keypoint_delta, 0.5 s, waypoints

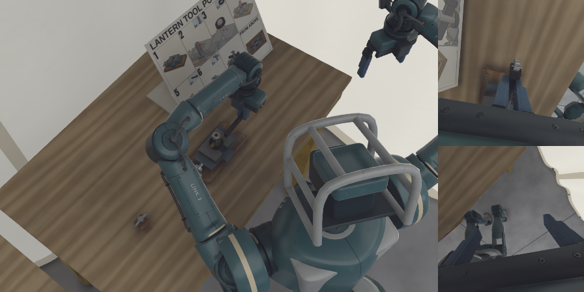R 423 954 815, 0 100 0, 91 0 42, 110. L 74 1147 793, 0 100 0, 81 0 -59, 9. Base. Camera 2096, 0 86 51, 100 0 0

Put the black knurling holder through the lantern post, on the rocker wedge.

R500500499 L482502501493501507507501497 B500500500
